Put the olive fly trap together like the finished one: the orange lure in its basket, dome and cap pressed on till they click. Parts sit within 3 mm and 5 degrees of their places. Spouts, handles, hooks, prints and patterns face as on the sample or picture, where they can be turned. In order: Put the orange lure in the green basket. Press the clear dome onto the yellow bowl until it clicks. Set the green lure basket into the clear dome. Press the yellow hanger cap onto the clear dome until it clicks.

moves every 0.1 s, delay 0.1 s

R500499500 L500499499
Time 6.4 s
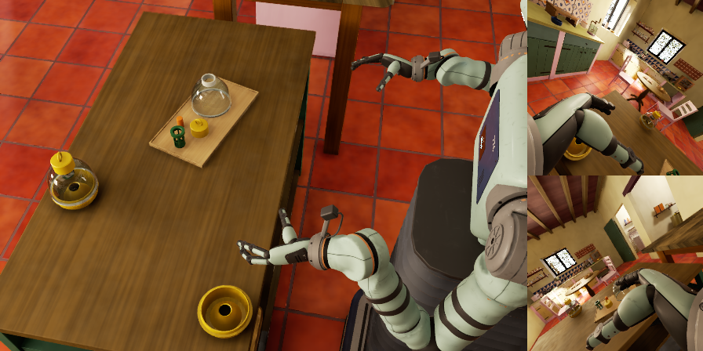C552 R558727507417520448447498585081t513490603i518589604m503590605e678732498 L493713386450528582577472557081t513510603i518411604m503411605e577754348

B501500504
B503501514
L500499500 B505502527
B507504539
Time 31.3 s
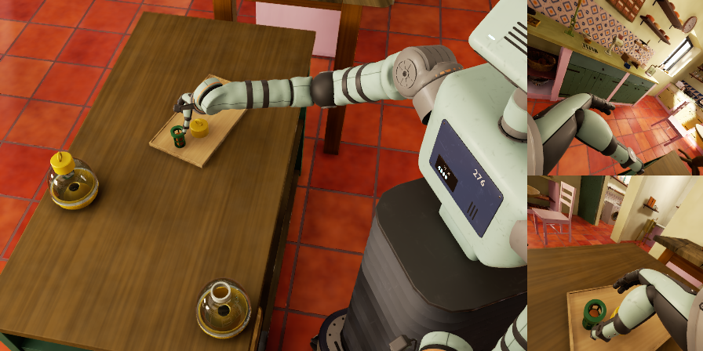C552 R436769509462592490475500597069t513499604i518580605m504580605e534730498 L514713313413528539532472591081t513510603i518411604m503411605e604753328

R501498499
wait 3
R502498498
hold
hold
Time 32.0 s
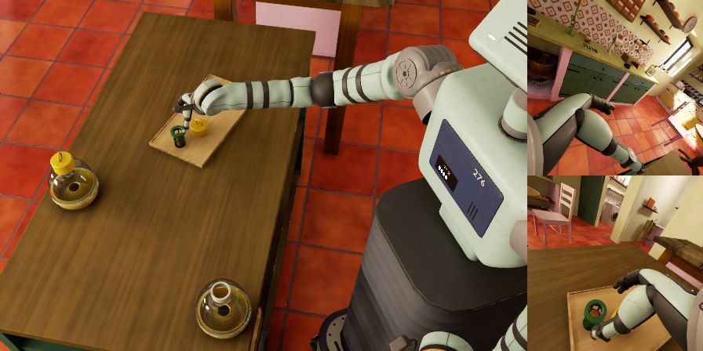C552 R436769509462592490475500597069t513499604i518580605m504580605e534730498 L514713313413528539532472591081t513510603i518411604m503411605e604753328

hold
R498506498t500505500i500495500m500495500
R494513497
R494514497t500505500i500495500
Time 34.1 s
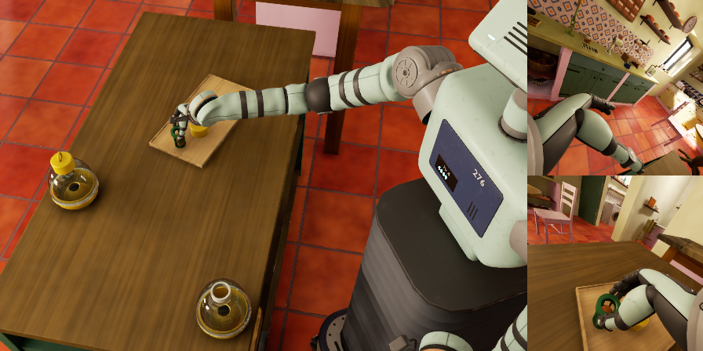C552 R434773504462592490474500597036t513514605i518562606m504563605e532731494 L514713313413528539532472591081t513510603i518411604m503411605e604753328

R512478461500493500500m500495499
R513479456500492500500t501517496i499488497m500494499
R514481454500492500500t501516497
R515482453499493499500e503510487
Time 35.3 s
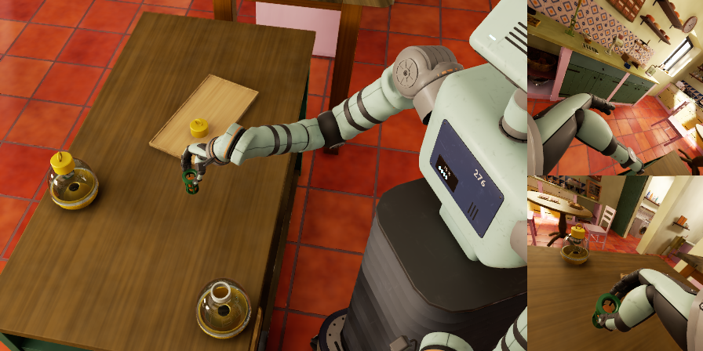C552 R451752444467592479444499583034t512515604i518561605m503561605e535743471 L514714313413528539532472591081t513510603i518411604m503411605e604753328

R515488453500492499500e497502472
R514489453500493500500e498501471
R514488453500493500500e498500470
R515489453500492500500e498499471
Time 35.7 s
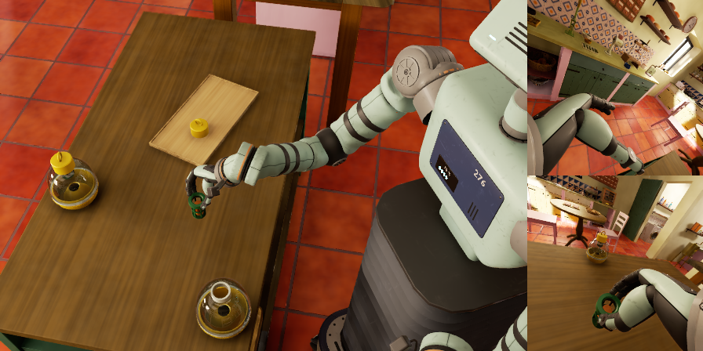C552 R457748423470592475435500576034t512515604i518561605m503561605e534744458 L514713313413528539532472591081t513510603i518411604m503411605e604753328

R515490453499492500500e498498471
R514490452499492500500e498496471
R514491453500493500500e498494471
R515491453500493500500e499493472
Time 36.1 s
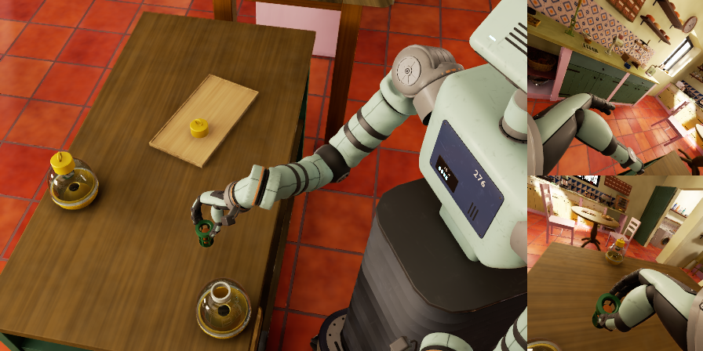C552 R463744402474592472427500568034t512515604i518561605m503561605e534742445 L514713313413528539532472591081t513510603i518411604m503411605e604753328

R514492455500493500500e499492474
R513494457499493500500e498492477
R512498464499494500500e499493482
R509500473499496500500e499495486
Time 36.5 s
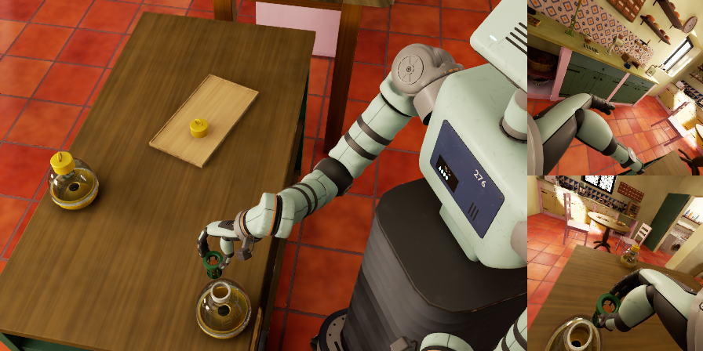C552 R469742381477592469420500560034t512515604i518561605m503561605e533739435 L514714312413528539532472591081t513510603i518411604m503411605e604753328

R505500485e499496492
R502501495
R501500500
hold
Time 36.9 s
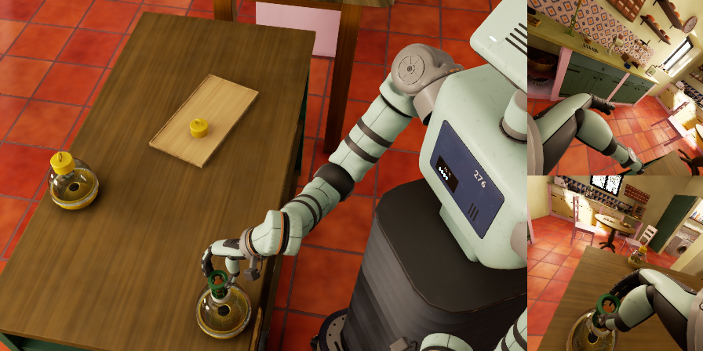C552 R471742375477592468419500558034t512515604i518561605m503561605e533738433 L514713312413528539532472591081t513510603i518411604m503411605e604753328

hold
hold
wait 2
R501499503
hold
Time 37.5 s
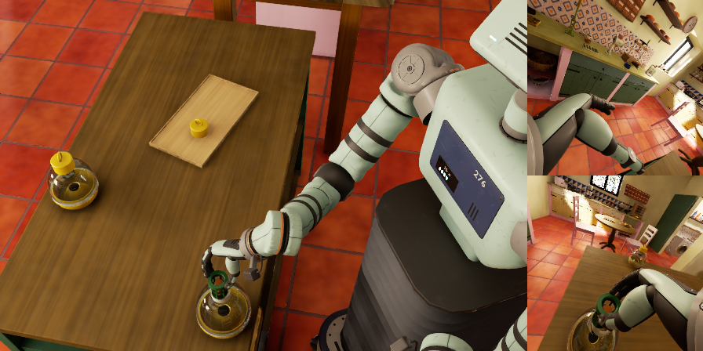C552 R471743375477592468419500558034t512515604i518561605m503561605e533738433 L514714312413528539532472591081t513510603i518411604m503411605e604753328

Rt500517497
hold
hold
R500502504502500499500
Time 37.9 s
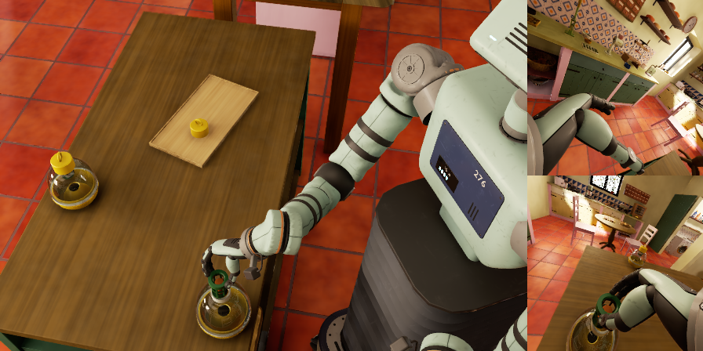C552 R471743376477592468419500558034t511515604i518561605m503562605e533738433 L514714313413528539532472591081t513510603i518411604m503411605e604753328

R500505507503500499500
R501505506
R501505503
R501507501
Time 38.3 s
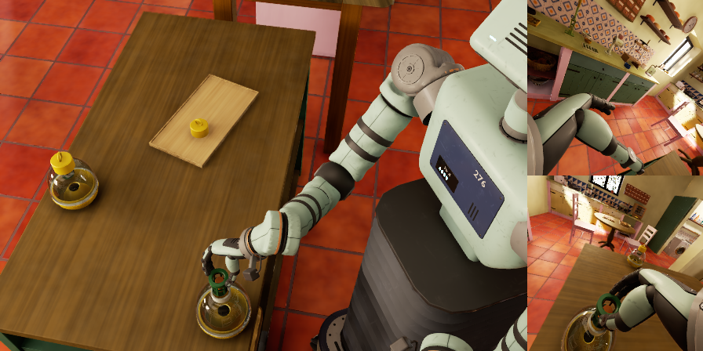C552 R471745378478593470419499558034t511515605i518561605m503562605e534739434 L514714312413528539532472591081t513510603i518411604m503411605e604753328

R501509501
R500512501
R500514501
R501515501
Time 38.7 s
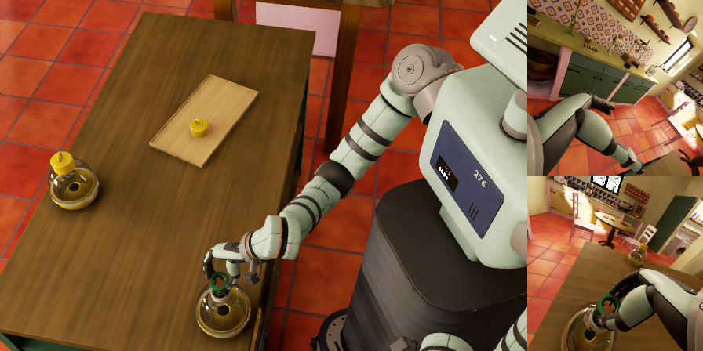C552 R471750378478593471419499558034t511515605i518561605m503562605e534740436 L514714312413528539532472591081t513510603i518411604m503411605e604753328

R501514501e497501507
R500511501
R500507501
R500503501500500499500t503517496
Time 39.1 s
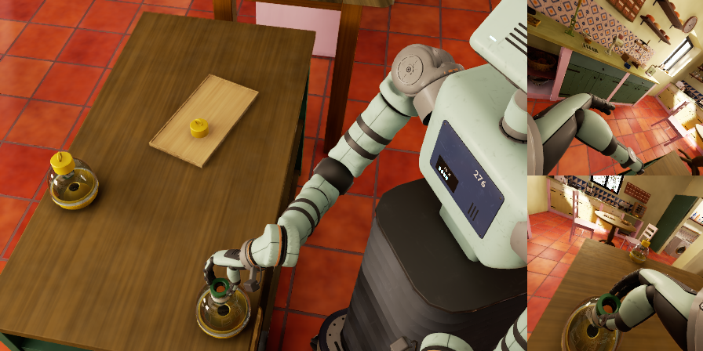C552 R471757378478593470419499558034t511515605i518561605m503562605e534741439 L514714313413528539532472591081t513510603i518411604m503411605e604754328

hold
hold
hold
Rt500509499i500494499m500497500
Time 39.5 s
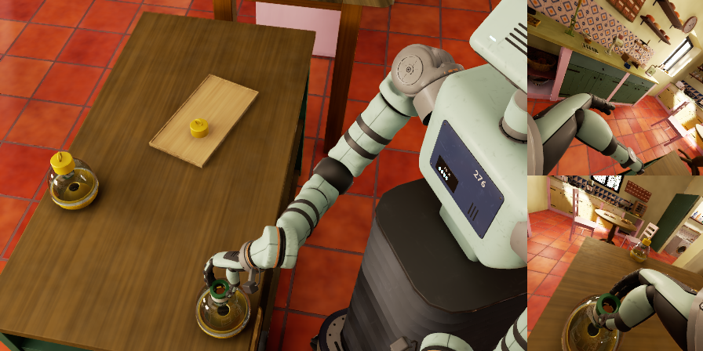C552 R471758378479593471419500558034t512515604i518561605m503561605e534741439 L514713312413528539532472591081t513510603i518411604m503411605e604753328

R501499501t499500500i500499500m500500501
Rt500499500i500501500m500501500
Rt500499500i500502500m500502500
Rt500499500i500502500m500503499
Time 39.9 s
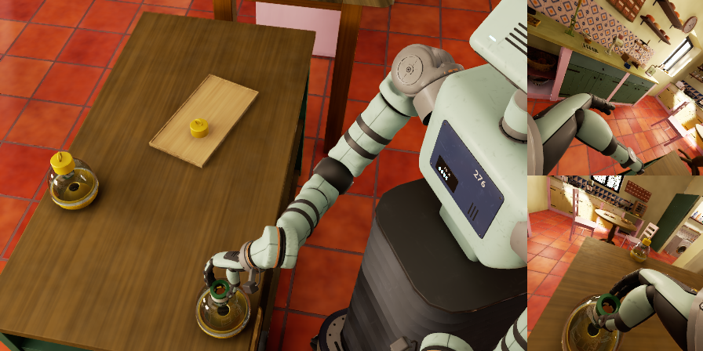C552 R471758378479593471419500558036t512513605i518562605m503562606e534741439 L514714313413528539532472591081t513510603i518411604m503411605e604753328

Rt500498500i500503500m500503500
Rt500494500i500506500m500506500
Rt501495500
Rt501497500m500504500
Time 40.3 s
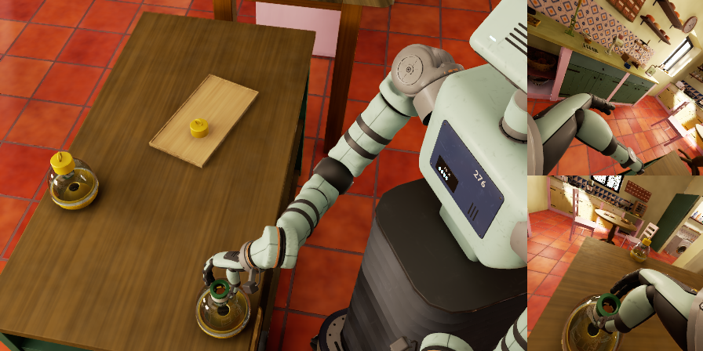C552 R471758378479593471419500558047t512509605i518568605m503568605e534741439 L514714313413528539532472591081t513510603i518411604m503411605e604753328

R501497502
R502490510t500495500i500506500m500507500
R503483520500501500500t500489500i500512500m500512500
R502483533500505501500t500486500i500514500m500514500
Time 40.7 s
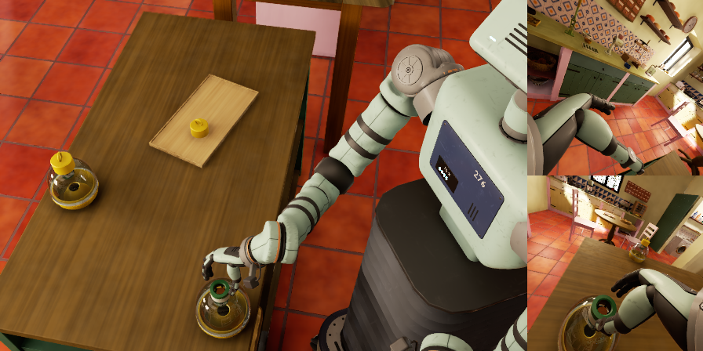C552 R471755380479593471419500558053t512506605i518572605m503572605e534741440 L514714312413528539532472591081t513510603i518411604m503411605e604754328

R500488544500510501500e510510515
R499493550500513501500e510509518
R497497551500513501500
R496500551500513501500
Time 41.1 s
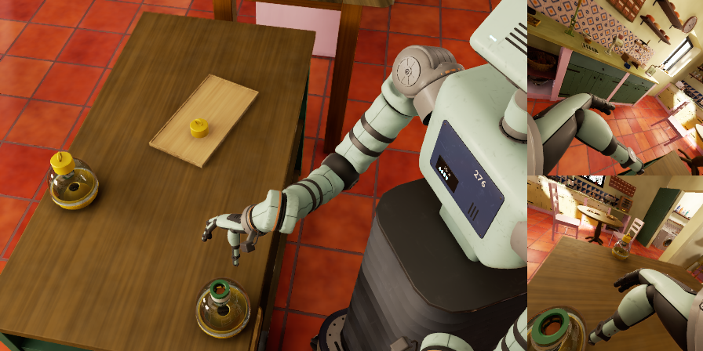C552 R471751400474593473428500570078t512494605i518584605m503584605e539746446 L514713313413528539532472591081t513510603i518411604m503411605e604753328

R496501551500513501500e509507520
R495503550500513501500e507505521
R495504550500513501500e507504521
R495505550501513501500e506503521
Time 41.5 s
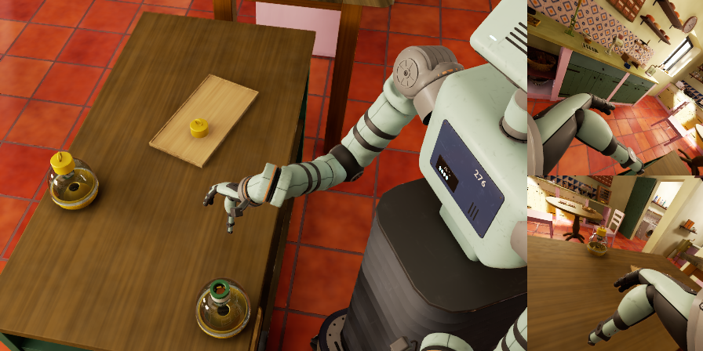C552 R468752425467592479445499584078t512494605i518584605m503584605e544749457 L514713313413528539532472591081t513510603i518411604m503411605e604753328

R495505549501513501500e506502521
R495506549500513501500e505501521
R494507549500513501500e505500521
R494507548500513501500e504500520
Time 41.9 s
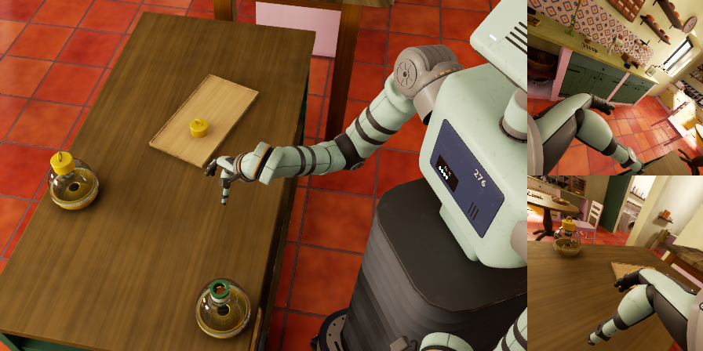C552 R465756447462592486462499593078t512494605i518584605m503584605e546750467 L514713313413528539532472591081t513510603i518411604m503411605e604753328

R494508548500513501500e503499520
R494508548500513502500e502497520
R494508548500513502500e502496520
R494509548500513501500e500495519
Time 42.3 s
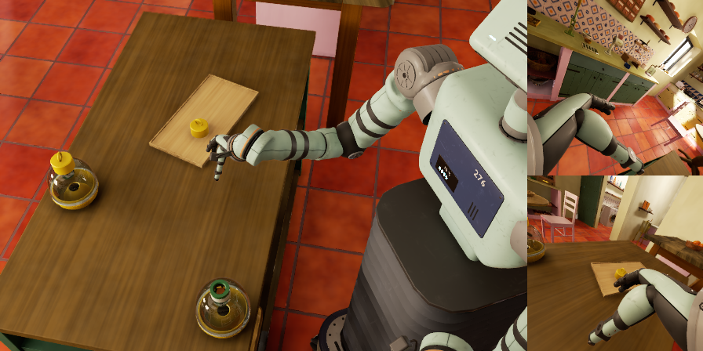C552 R462759466459591492479499598078t512494605i518584605m503584605e547749474 L514713313413528539532472591081t513510603i518411604m503411605e604753328

R494510548500512501500e499494518
R493509548500512501500e498493517
R493510548500513501500e495492516
R493511547500513501500e494492516
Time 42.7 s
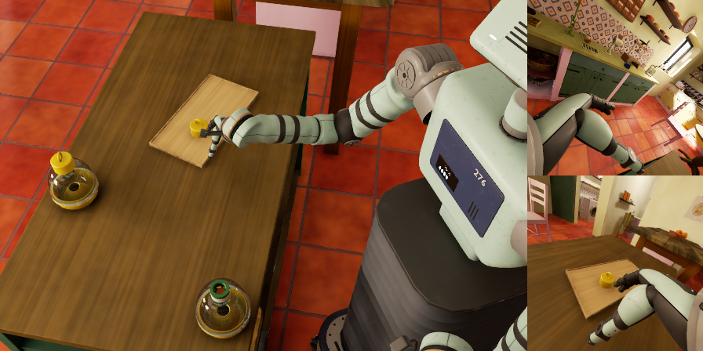C552 R458765490457590501501500600078t512494605i518584605m503584605e547745484 L514713313413528539532472591081t513510603i518411604m503411605e605753328

R493511546500513501500e492491515
R493512545501512501500e491489513
R492512543501512501500e489488511
R493512536500510501500
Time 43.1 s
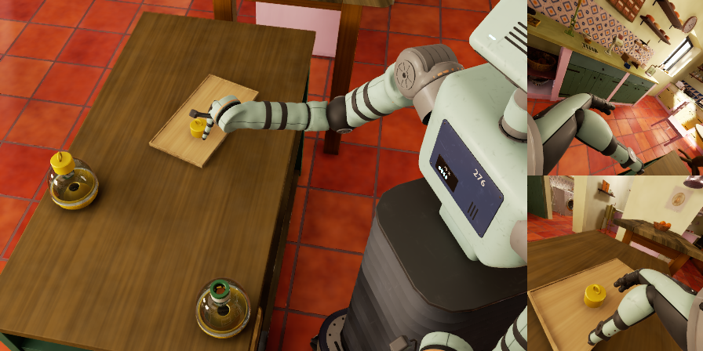C552 R454771511457590509520499598078t512494605i518584605m503584605e542741490 L514713313413528539532472591081t513510603i518411604m503411605e604753328

R494511527500506501500
R496507516500503501500
R499502505
R501499500
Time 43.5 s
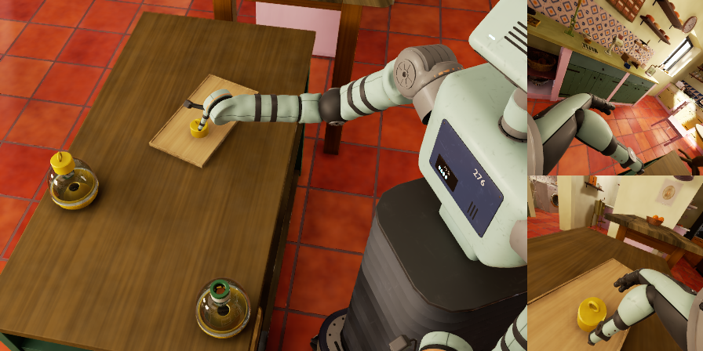C552 R452775519457590511526500597078t512494605i518584605m503584605e539738492 L514713313413528539532472591081t513510603i518411604m503411605e604753328

hold
R501498499
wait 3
R501498498
hold
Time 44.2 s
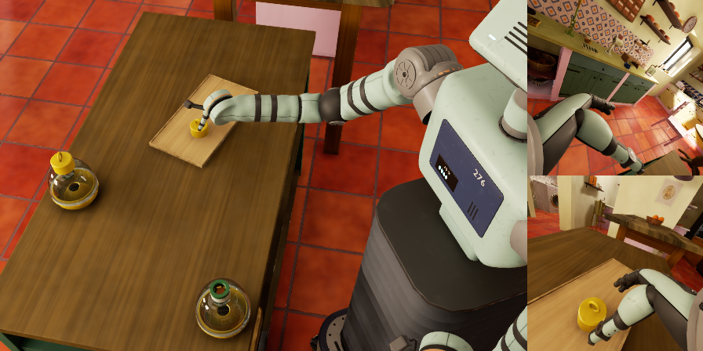C552 R452776519457589511526500597078t512494605i518584605m503584605e539738492 L514713313413528539532472591081t513510603i518411604m503411605e604753328

hold
hold
R496508500t500504500i500495500m500495500
R492517501
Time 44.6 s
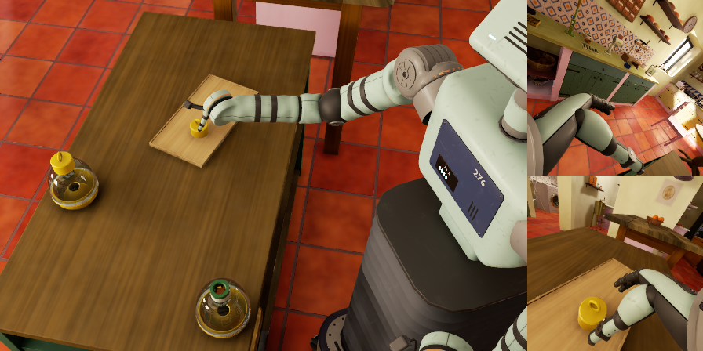C552 R451776519457589511526500597078t512494605i518584605m503584605e539738492 L514713313413528539532472591081t513510603i518411604m503411605e604753328

R491518503t500504500
R492515502t500501500m501500500
R494512502t500506501i500496501m500498500
R496509501t500501500i500499500m500499500
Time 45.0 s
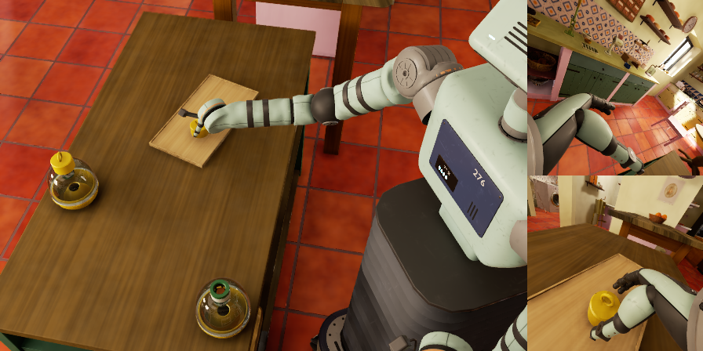C552 R447785520457589511526500597068t513499605i518579605m503580605e533735489 L513713313413528539532472591081t513510603i518411604m503411605e604753328

R499504500t500507501i500495501m500497500
Rt500512500i500492500m500496500
Rt500499500i500502500m500501500
Rt500495499m500502500
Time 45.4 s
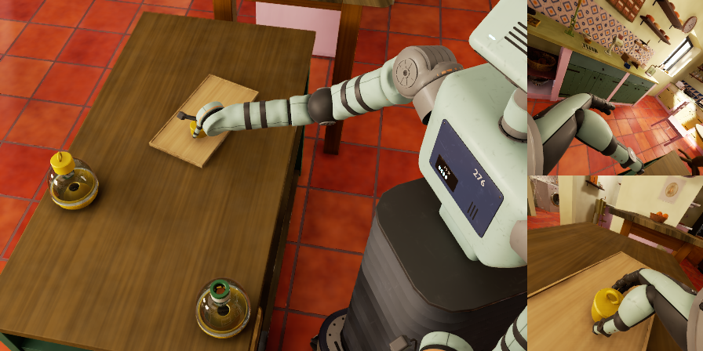C552 R446787520457589511526500597055t513507606i518573606m503577605e532735489 L514713313413528539532472591081t513510603i518411604m503411605e604753328

hold
Rt500498499i500499499m500497500
Rt500506500i500492500m500491500
R501499500t500511500i500490500m500488500
